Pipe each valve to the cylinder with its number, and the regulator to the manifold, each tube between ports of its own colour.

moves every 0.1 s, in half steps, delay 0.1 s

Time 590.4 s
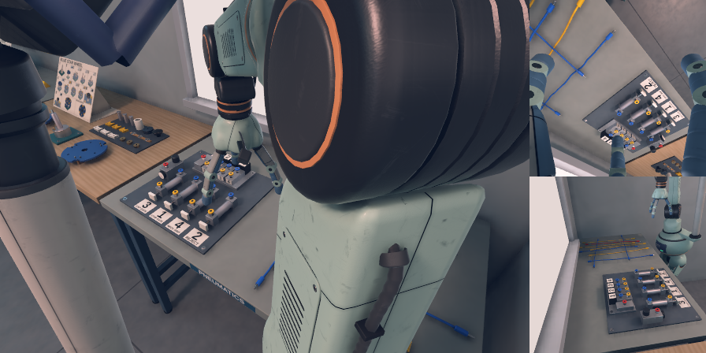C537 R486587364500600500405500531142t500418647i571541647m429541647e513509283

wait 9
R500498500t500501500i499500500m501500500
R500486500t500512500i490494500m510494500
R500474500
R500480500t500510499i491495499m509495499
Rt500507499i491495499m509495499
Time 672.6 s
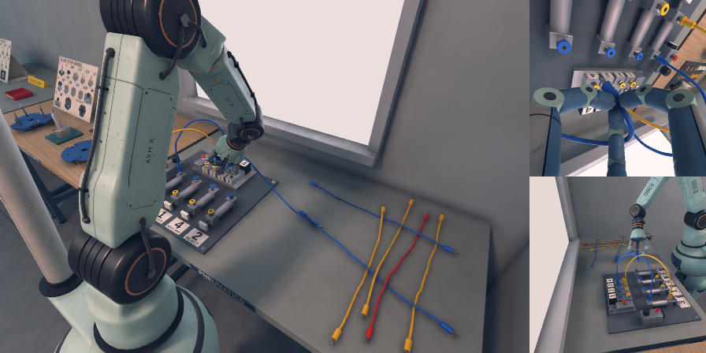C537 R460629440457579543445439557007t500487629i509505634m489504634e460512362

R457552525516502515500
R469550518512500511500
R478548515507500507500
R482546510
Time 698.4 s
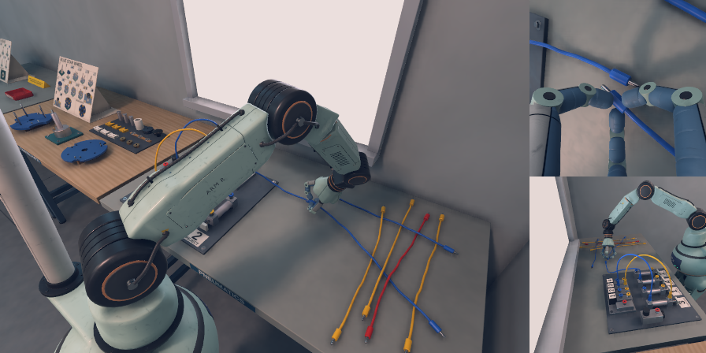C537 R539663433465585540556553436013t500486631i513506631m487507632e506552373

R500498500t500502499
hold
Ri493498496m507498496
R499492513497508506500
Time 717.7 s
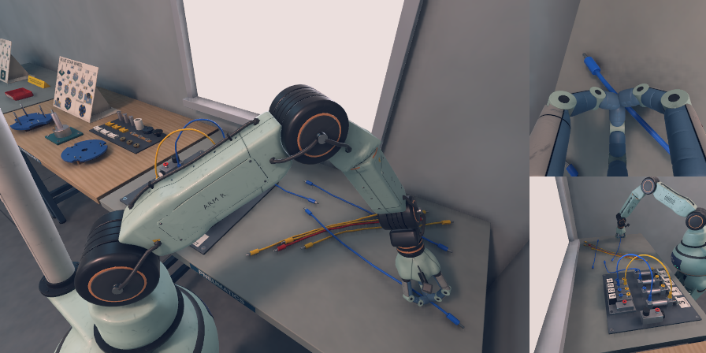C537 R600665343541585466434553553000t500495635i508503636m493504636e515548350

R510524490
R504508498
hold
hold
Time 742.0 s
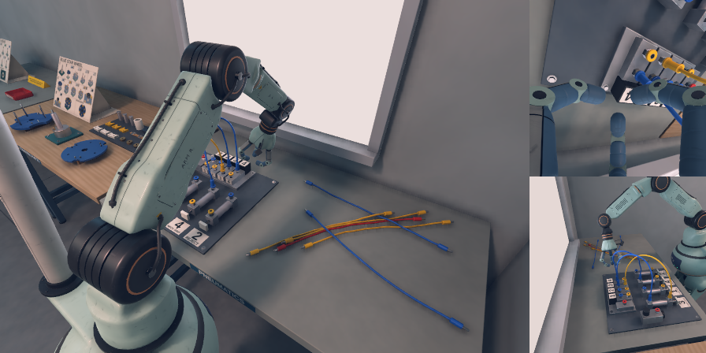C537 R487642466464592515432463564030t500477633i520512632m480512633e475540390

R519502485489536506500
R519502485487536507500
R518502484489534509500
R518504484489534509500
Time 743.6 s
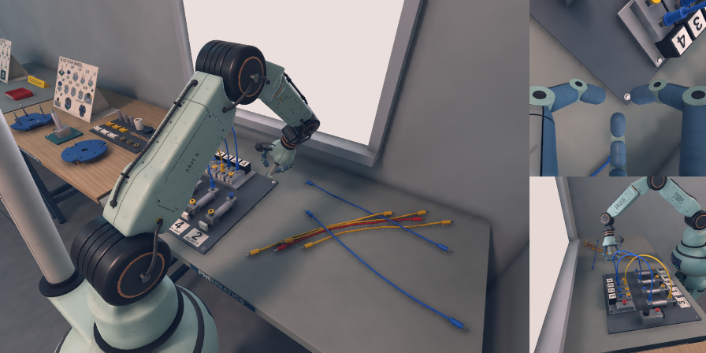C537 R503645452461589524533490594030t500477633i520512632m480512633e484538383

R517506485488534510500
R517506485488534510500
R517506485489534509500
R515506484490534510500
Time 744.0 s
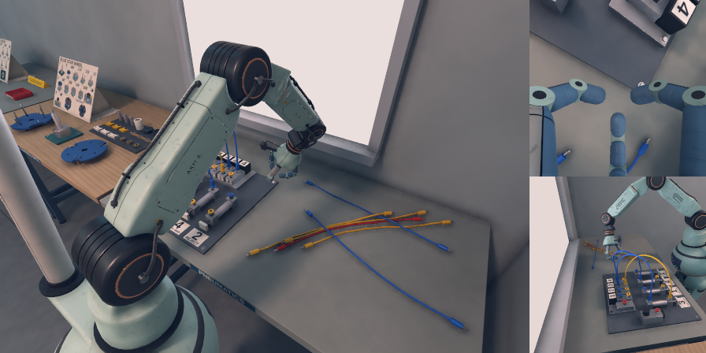C537 R507646449461588526557501582030t500477633i520512632m480512633e486538381

R516506483489534512500
R518506484488532510500
R517508485488534510500
R515508484488534510500
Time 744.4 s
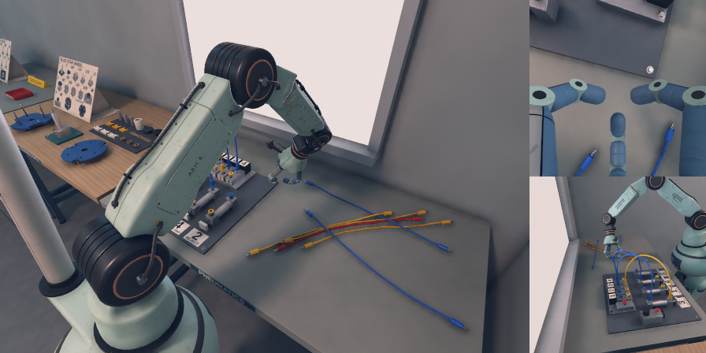C537 R510648446461588528575513564030t500477633i520512632m480512633e488538379

R516506483488534510500
R517506485490534510500
R517506485490534510500
R516508483489534512500
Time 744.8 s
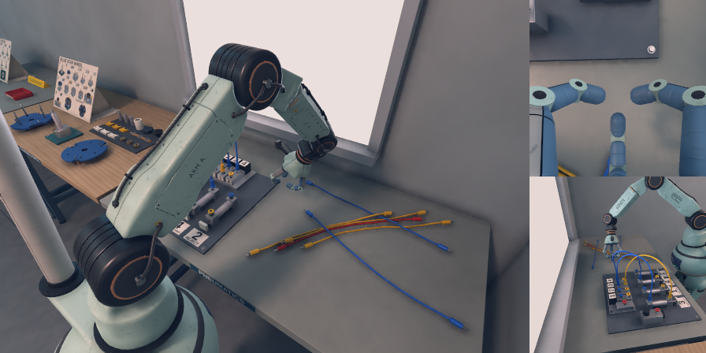C537 R514649442461587531588524541030t500477633i520512632m480512633e490538377

R516508483489534512500
R517506485489532512500
R517506485489532512500
R515506484489532512500
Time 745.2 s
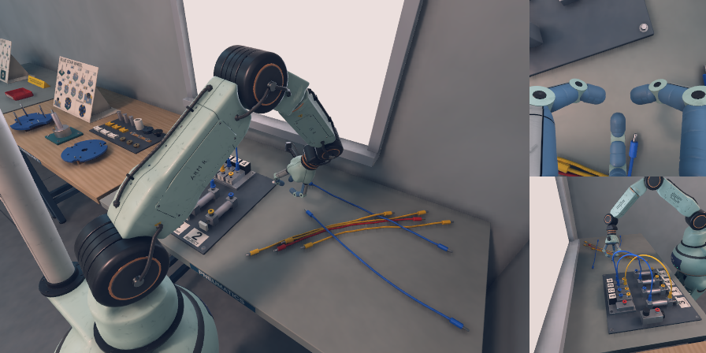C537 R518651439462586534592535515030t500477633i520512632m480512633e493539375

R516506483489534512500
R515506484489534512500
R515508484489534512500
R517508485489534512500
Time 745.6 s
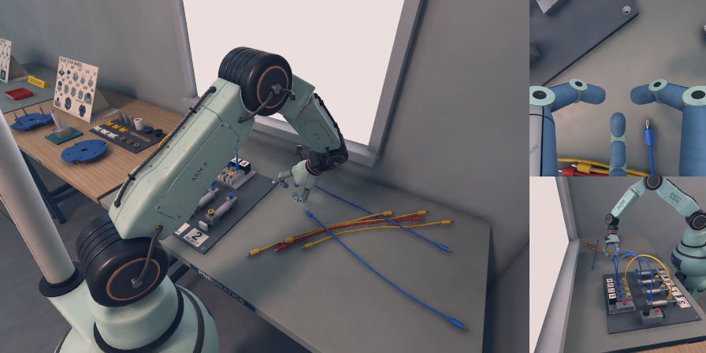C537 R521652435463585536589544488030t500477633i520512632m480512633e495539373

R517506485489532512500
R516506483489534512500
R516508483491534513500
R515508484491534513500
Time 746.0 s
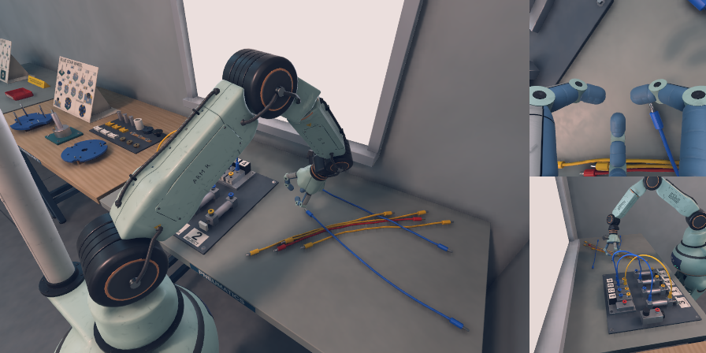C537 R525654432464585538578550462030t500477633i520512632m480512633e497539372

R515508484491532513500
R521508481491532513500
R527512474492530512500
R534516464493522507500
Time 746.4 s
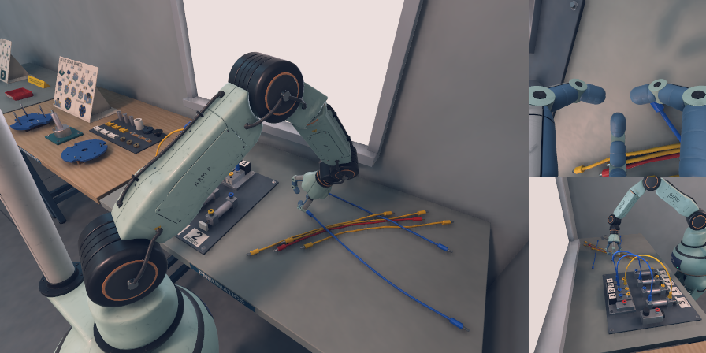C537 R529655428466584541560553441030t500477633i520512632m480512633e499540369

R542520455494516503500
R544522456497514500500
R537520461499510501500
R522512477499506501500
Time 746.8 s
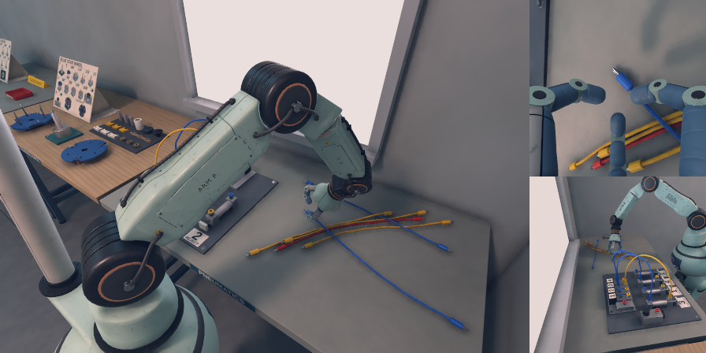C537 R538660419469585543551553432030t500477633i520512632m480512633e504543365

hold
hold
hold
R485518525500512500500
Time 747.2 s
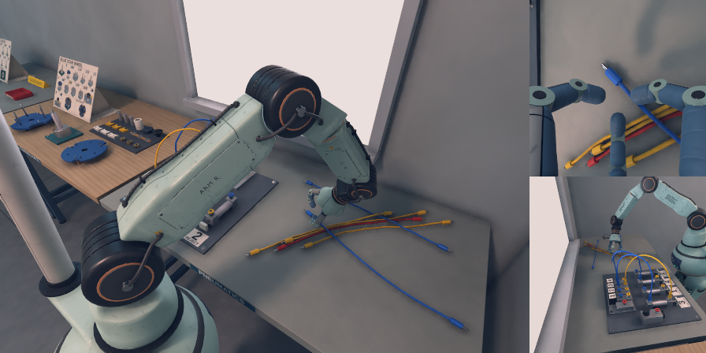C537 R540661417469585543549553431030t500477633i520512632m480512633e506544364

R473536546500524500500
R477540539501518499500
R488536519t500506500i496498501m505497500
R497524506500500500500
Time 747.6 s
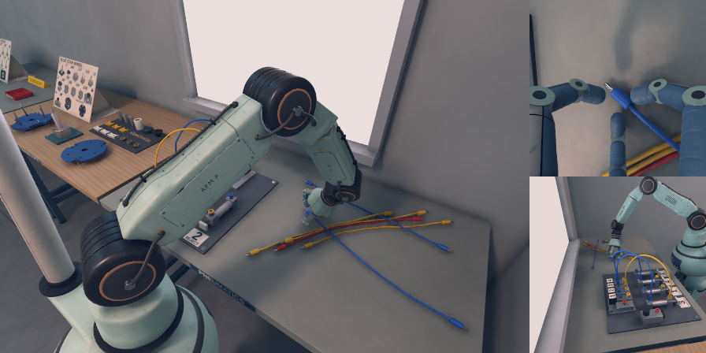C537 R536668424474585547541553426030t500477633i520512632m480512633e505546368

R501514501t500505500i496497500m505497499
R500512500t500504500i496498500m505498500
R499512501t500499500i496499500
Ri496499500m504499500
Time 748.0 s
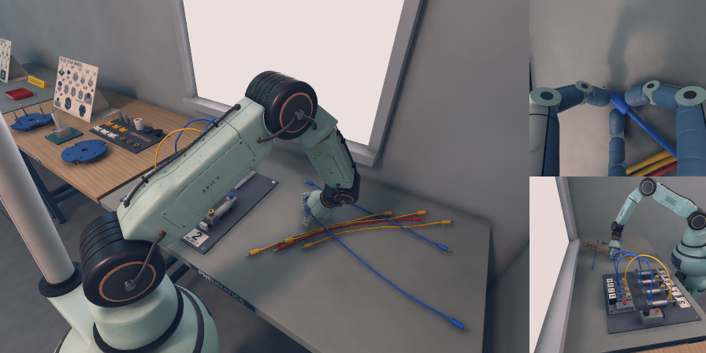C537 R536670424474585546541553426017t500482632i515508632m486507632e506548369

R500512500i496499501m500501501
R499512501i499501500m502501500
R499510501t500503499i496500498m505500498
R497504503
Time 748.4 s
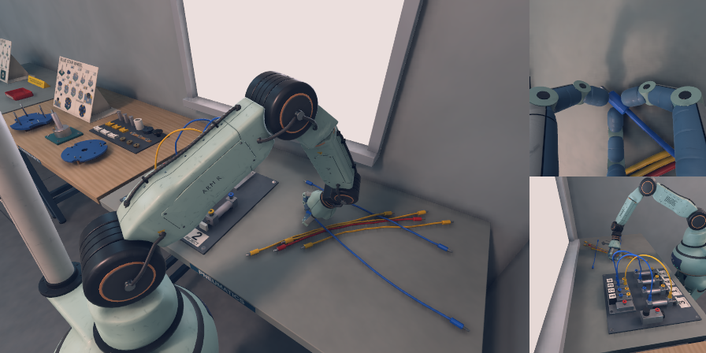C537 R536670424475585546541553426016t500481632i514505632m487505632e506548369

R499496501
R499486501
R500474500i496499498m504499498
R500462500t500501499i495499497m505499497
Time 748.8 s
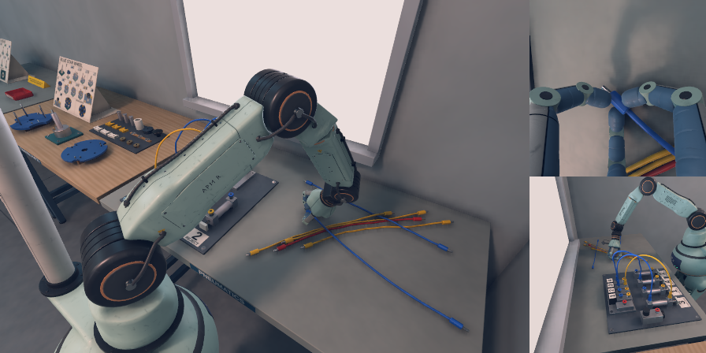C537 R536668424474585546541553426013t500483631i513506632m488505632e505547369

R500456500t500502499m506498496
R500472500i494498496
R500488500i493498496m507498496
Rt500502499i492497495m508497495
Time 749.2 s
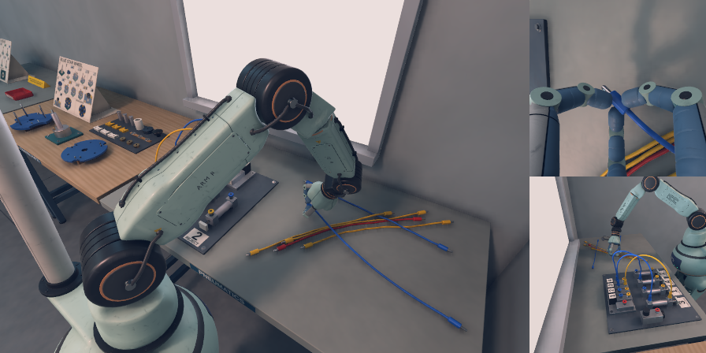C537 R536661424474585546541553426012t500485630i513506631m488505632e503542367

Rm509497494
Rt500502499i491497494
Rm510497493
Ri490497494
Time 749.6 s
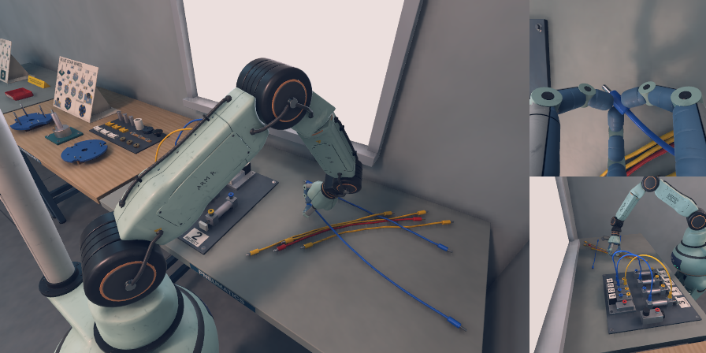C537 R536661424474585546541553426011t500486629i513505631m488504631e502542367

hold
Ri490497493
Rm511498493
Rt500501501
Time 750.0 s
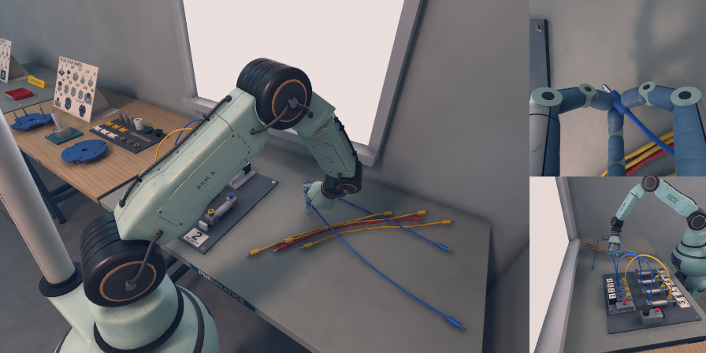C537 R536661424474585546541553426010t500486629i513505631m488504631e502542367

hold
R494500495498500496500i489497493
R468500470497500483500
R443498447495496470500
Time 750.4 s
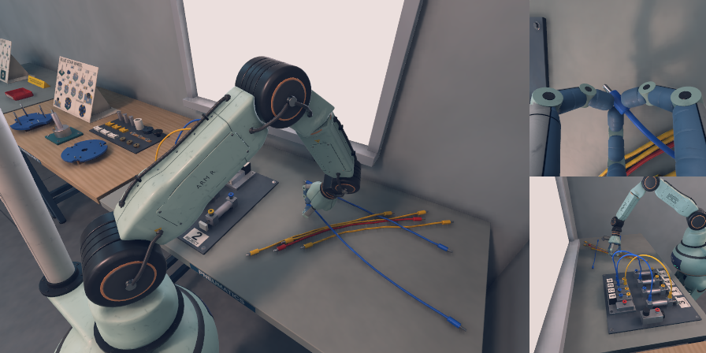C537 R534661423477586546543551426010t500487629i513505631m488504632e502541367

R434496441490492466500
R439496448485490467500
R443496455483486468500m512499492
R444494461484484471500
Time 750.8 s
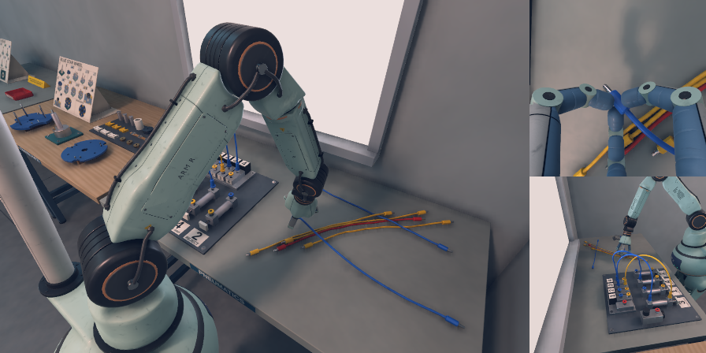C537 R522661411497592538558533426010t500487629i513506631m488504632e490528364

R447492466481482474500
R450492472481478477500t500500501
R450492480482476478500
R450492483482476478500i488497492
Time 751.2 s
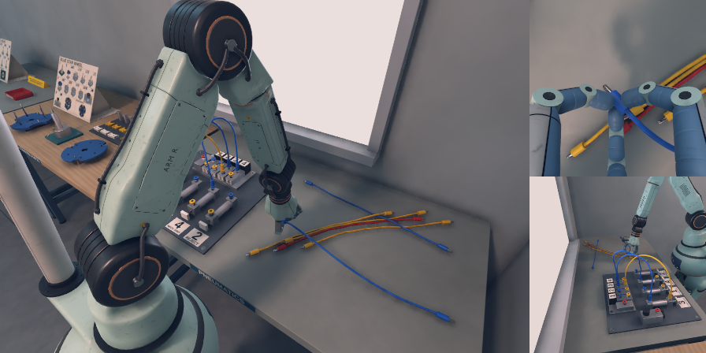C537 R511659403511596526573510433010t500487629i513506632m488505632e478520363

R452490490485476478500
R453488497488474478500
R456486506488472478500
R461484513488472478500m513499492
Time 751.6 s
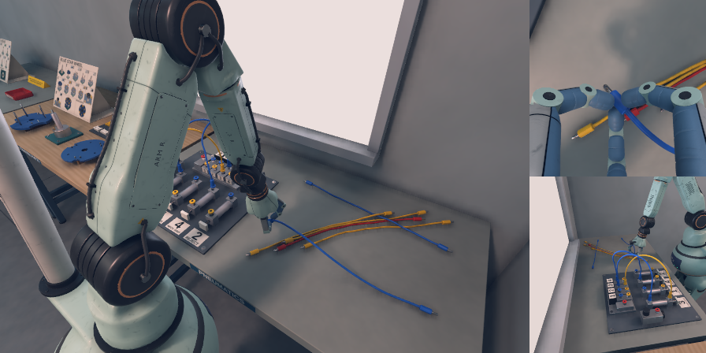C537 R500656402524595520585490448010t500487629i513506631m488505632e468516363

R464484518491472478500t500499501
R468484522492472479500
R473482529491474478500m512499492
R474480533492474476500
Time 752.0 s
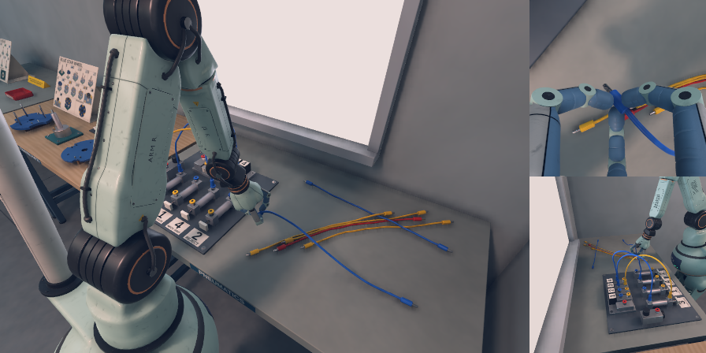C537 R493652406536591519591471469011t500486630i513506632m489505632e460514365

R473482535492474476500
R473482535491474475500
R471484533488474475500i488497491
R471484533488476475500t500500501
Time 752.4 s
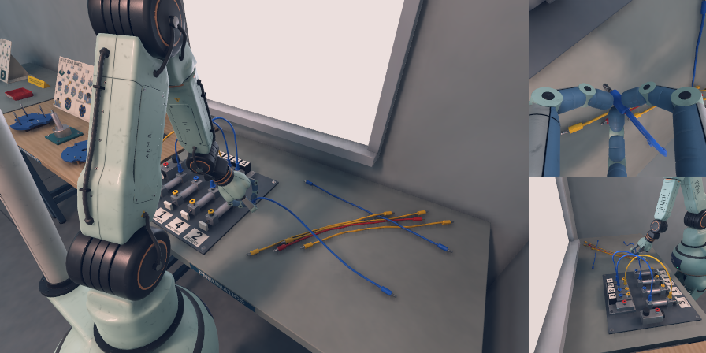C537 R488648413548585521588453489011t500486630i513506631m489505632e453514367

R471484536488476475500i488498492
R471484536486478474500
R471488533486480474500
R470490532487482476500
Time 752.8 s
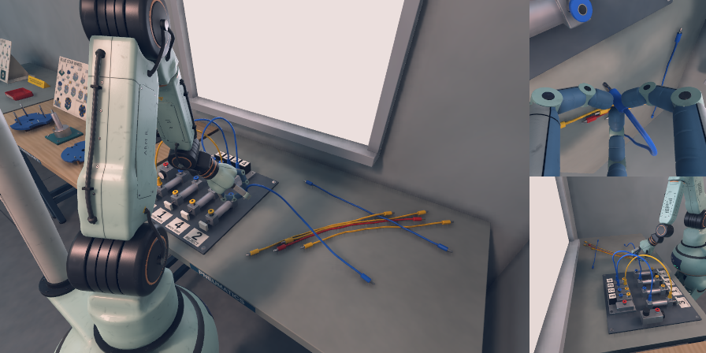C537 R482644421561576522577437510011t500486630i513506632m489505632e447516373

R470494532488484481500
R470496532491486483500
R466502534497488492500
R463508537501490499500
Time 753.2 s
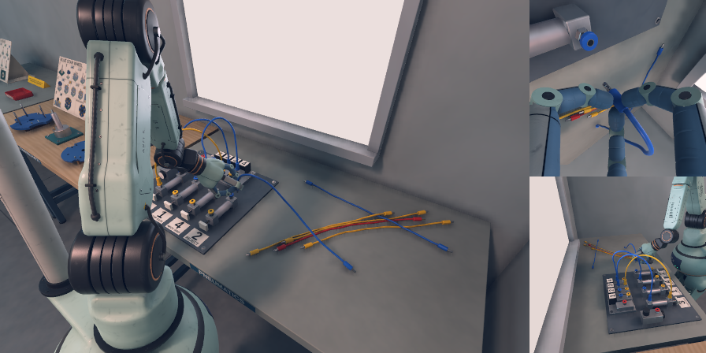C537 R475643428568569524565428523011t500486630i513506632m489505632e440519379

R467516535500492500500
R474520528500494500500i488497491
R485514516
hold
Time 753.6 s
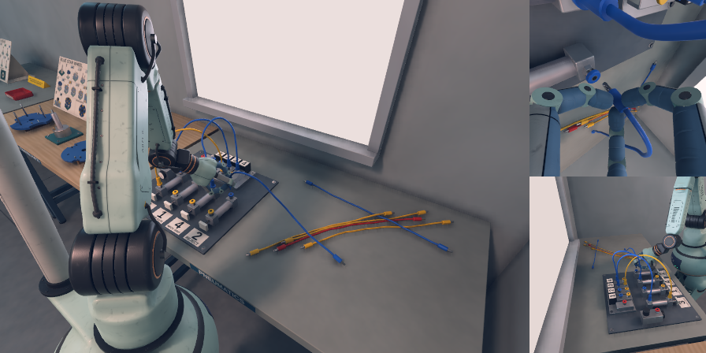C537 R468646435567569528564428527011t500486630i513506631m489505632e437523383

hold
hold
hold
R501500499
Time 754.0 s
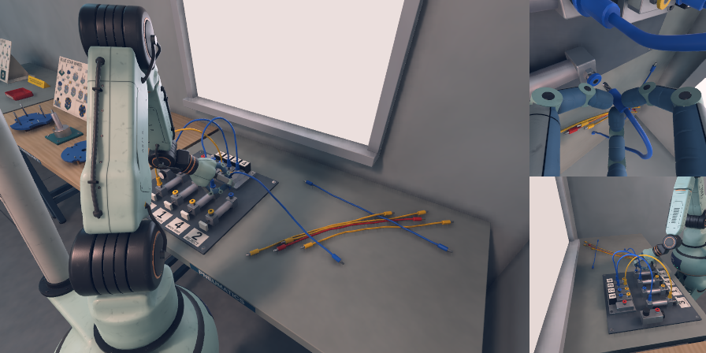C537 R468646435567569528564428526011t500486630i513506631m489505632e436523384

R503506491
R504510487
R503508491t500499501
hold
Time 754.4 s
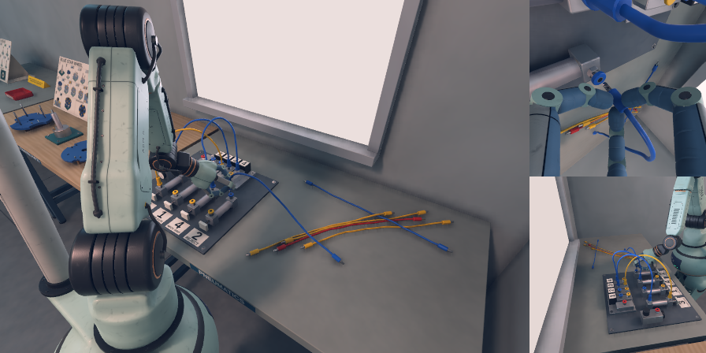C537 R469648433567569528564428526011t500486630i513506631m489505632e436524384

Rm513500492
Rt500500501
hold
R500502500t500502500i485496489m515498490
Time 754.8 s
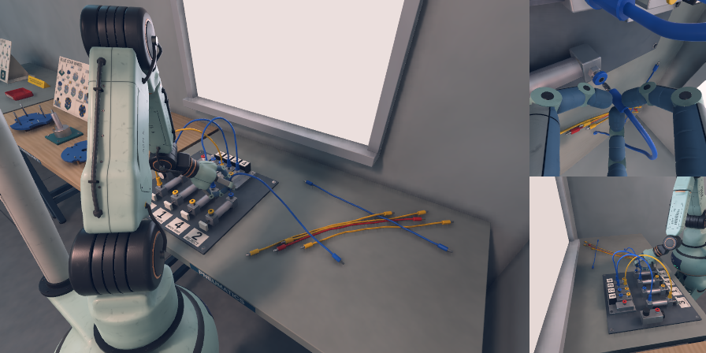C537 R469648433567569528564428526012t500485631i513506631m489505632e436524385

R500508503t500503499
R503510503i484496488m515498489
R506508500i485496489m515498490
R507506498
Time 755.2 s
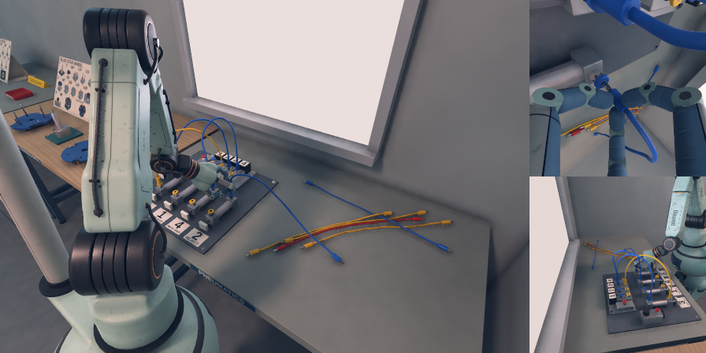C537 R469649434567569528564428526011t500486630i513506631m489505632e436525386

R504506498t500501500
R501506499
R500508500
R499508501496500502500
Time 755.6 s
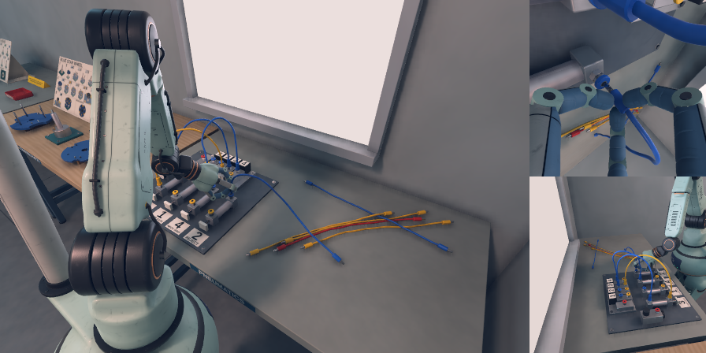C537 R470650433567569528564428526011t500487630i513507631m489506632e437525387

R496508502493500502500
R494506503493500502500
R494506503492500503500m515497490
R496508502493500502500t500503497i488493492m512493491
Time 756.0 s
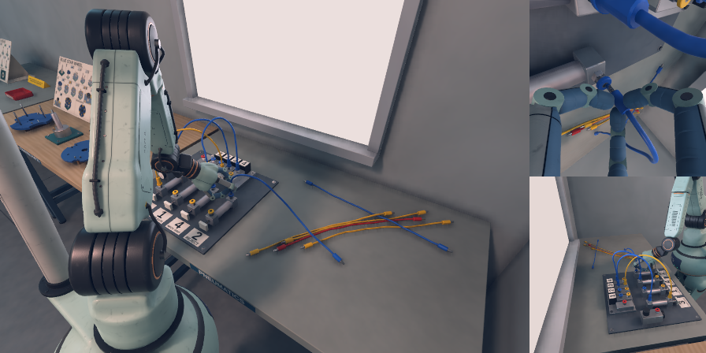C537 R469650434566571525564429529011t500487630i513508631m489507631e437526387

R499512501
R499516501
R499516501
Rt500500501
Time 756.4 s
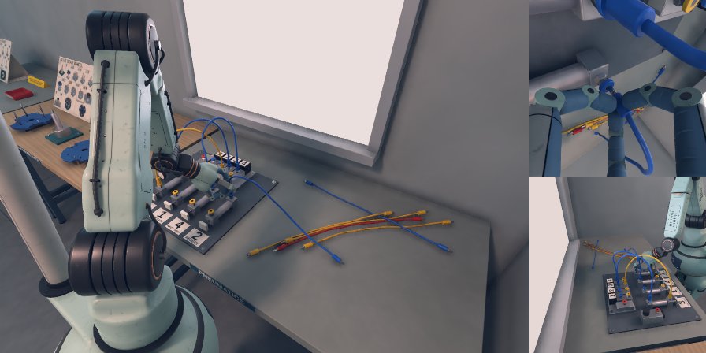C537 R469652434566571524565430530009t500490627i512507630m488504631e436526387

Ri489494493
Rm514496492
R501508501
Rm514497491
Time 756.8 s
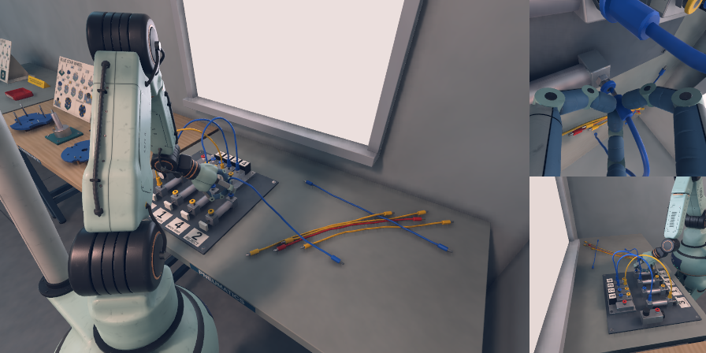C537 R469652434566571524565430530009t500489627i512507630m488504631e436527388

Rt500500501m514497492
R501500501t500499501i490494493m513497492
R500492503t500499502i490494494m513498493
R493488502i490496494
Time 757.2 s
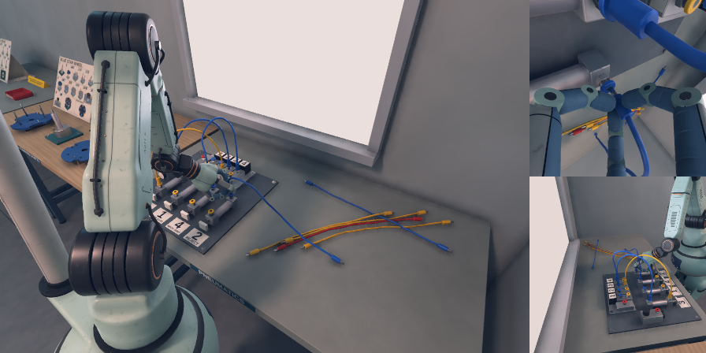C537 R469651434566572524565430531009t500488628i513506631m488504631e436526388

R484488499m512499493
R484494499t500501500
Rm511500493
Ri490497494
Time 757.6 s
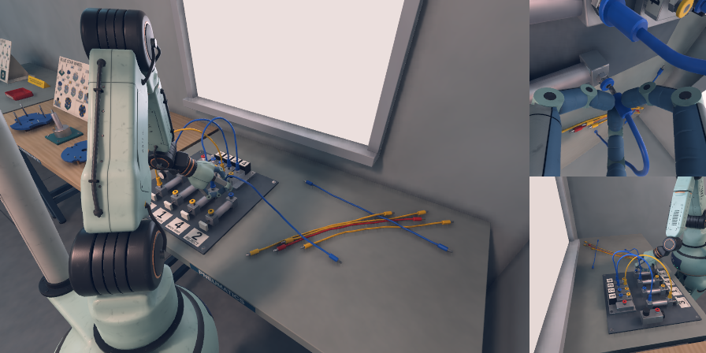C537 R466650434566572524565430531010t500488629i513506631m489503631e435525386

hold
R500500500499500501500
R503498500497500506500
R508498500495500511500
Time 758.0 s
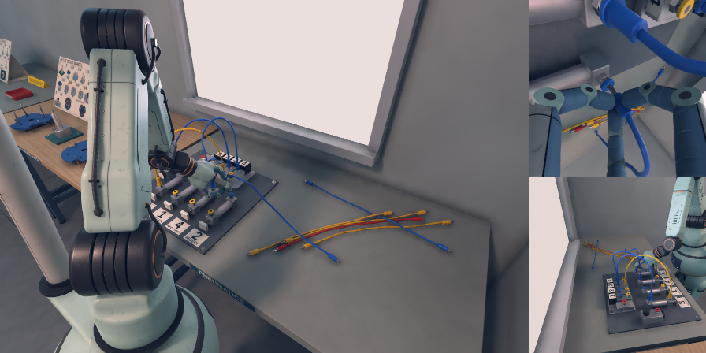C537 R466650434565572523566431531010t500488629i513506631m489503631e435525386

R510498498493500516500
R510500498492502517500
R511500500492502517500
R511500500492500517500
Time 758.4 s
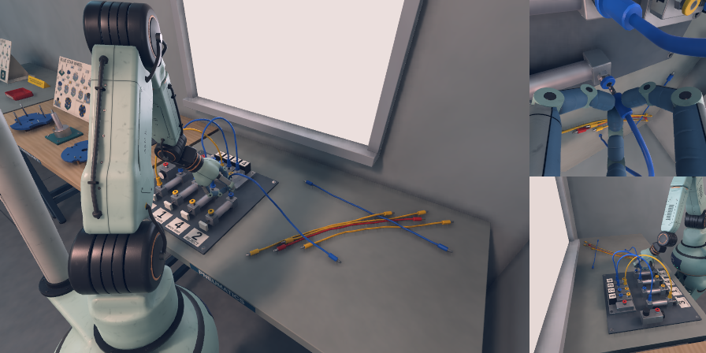C537 R468650434556581519573441534010t500488629i513506631m489503631e439522383

R507498498495500511500
hold
Rm511501493
hold
